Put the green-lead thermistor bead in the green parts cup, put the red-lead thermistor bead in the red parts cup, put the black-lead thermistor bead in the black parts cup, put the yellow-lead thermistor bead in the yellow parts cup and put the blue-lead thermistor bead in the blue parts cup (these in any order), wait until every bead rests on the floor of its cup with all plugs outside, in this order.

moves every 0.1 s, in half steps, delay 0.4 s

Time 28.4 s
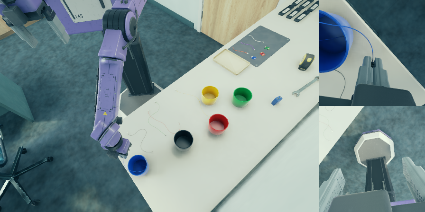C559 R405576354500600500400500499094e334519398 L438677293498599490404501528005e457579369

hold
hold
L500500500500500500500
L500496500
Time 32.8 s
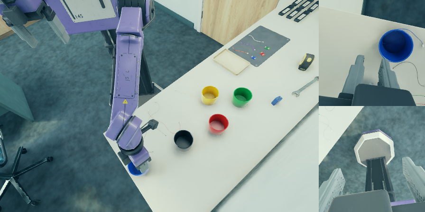C559 R405576354500600500400500499094e334519398 L463647276499598478438517576026e472567368

L463548561525426511500
L449564583529400512500
L440576599531380511500
L434584610525368508500
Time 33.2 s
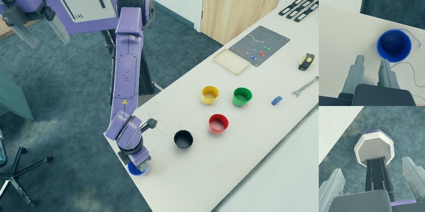C559 R405576354500600500400500499094e334519398 L463648277499598479435515574026e471567368

L433586614517362504500
L434586615510360504500
L434586615506364502500e443474517
L440580609503378500500e458480514
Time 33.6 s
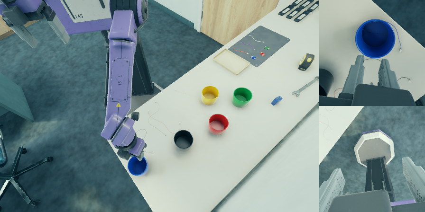C559 R405576354500600500400500499094e334519398 L455658289499600493405502532026e467567368

L443570599502396501500e472486510
L453554581502424501500e483490507
L463538561502448501500e490494505
L479522537e496498502
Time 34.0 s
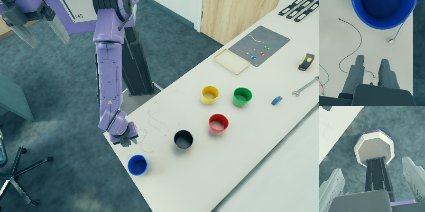C559 R405576354500600500400500499094e334519398 L445671306500600499407499463026e457563370

L487512518500486500500
L496504507
hold
hold
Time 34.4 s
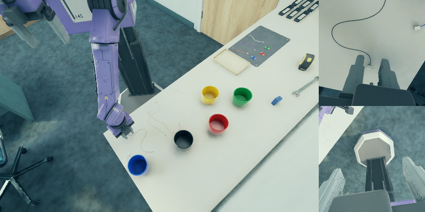C559 R405576354500600500400500499094e334519398 L438679318500600500430500429026e454561372

hold
L493510505500512500500e510508495
L489520509500524500500e512516492
L488526511502528501500e514522491
L491526508500524500500e509522492
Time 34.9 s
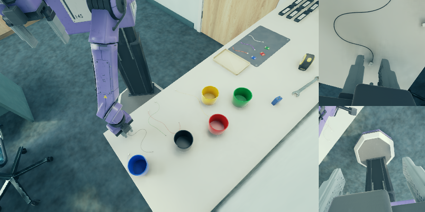C559 R405576354500600500400500499094e334519398 L437680320500600499433500426026e453561372

L495518503500516500500
L499510502500508500474
hold
hold
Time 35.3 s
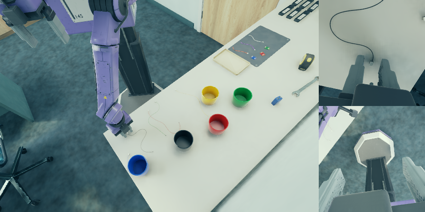C559 R405576354500600500400500499094e334519398 L436682320500600500427500432026e454562371

hold
L500498500
L502486501
L505468504500502500500
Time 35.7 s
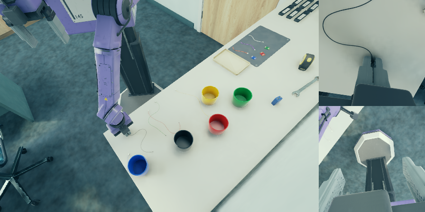C559 R405576354500600500400500499094e334519398 L435684321500600500422500437006e455564370

L512436510500506500500
L522404517500510500500
L536370526501518498500
L549348532501528498500
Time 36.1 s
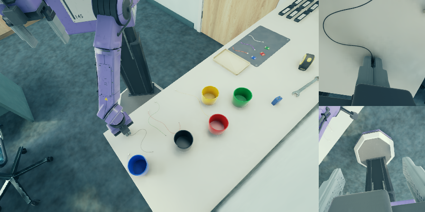C559 R405576354500600500400500499094e334519398 L435684321500600500422500437005e456564370

L560334531503542500500
L571330528503554500500
L575326517503570500500
L574326509503580500500
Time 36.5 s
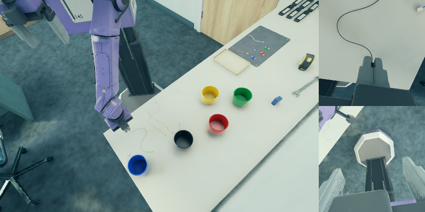C559 R405576354500600500400500499094e334519398 L438673323500600499420499440005e458553373

L568324501501592498500e611426570
L564328497501600498500
L564344490501604498500
L573366484501606498500
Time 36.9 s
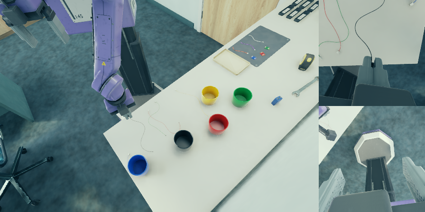C559 R405576354500600500400500499094e334519398 L448648327500600499408500461005e469533382

L586404474501606498500
L602438464501606498500
L623468456501606498500
L638486448501606498500
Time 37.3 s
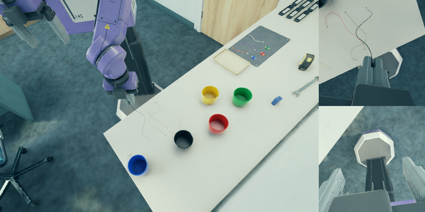C559 R405576354500600500400500499094e334519398 L457622327500600499400500509005e485522392

L652496441500602500500
L656500439498596499500e578574483
L649502441498586499500e564572481
L637502446498576499500
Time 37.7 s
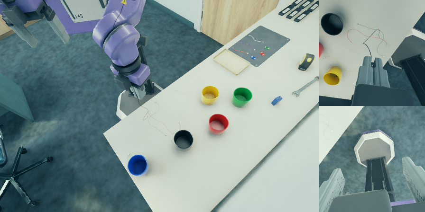C559 R405576354500600500400500499094e334519398 L471610322500600500420500560005e499525395

L614502454498564499500
L592502464498552499500
L566500473498538499500
L545500481498526499500
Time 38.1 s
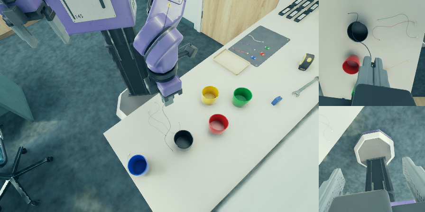C559 R405576354500600500400500499094e334519398 L490609314499600501455499589005e511535393

hold
L512500495
hold
hold
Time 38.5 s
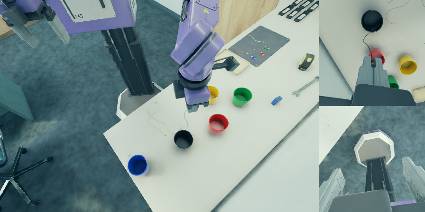C559 R406576354500600500400500499094e334519398 L508609307499600500489500599005e515543390

hold
hold
hold
hold
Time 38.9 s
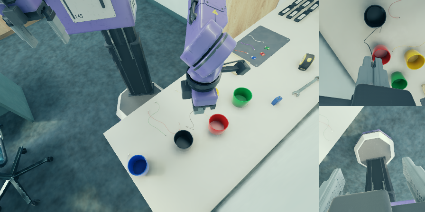C559 R405576354500600500400500499094e334519398 L512609306500600500495500600005e515544389

hold
hold
hold
hold
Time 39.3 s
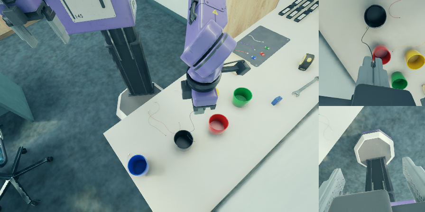C559 R405576354500600500400500499094e334519398 L512609306500600500495500600005e515544389

hold
hold
hold
hold
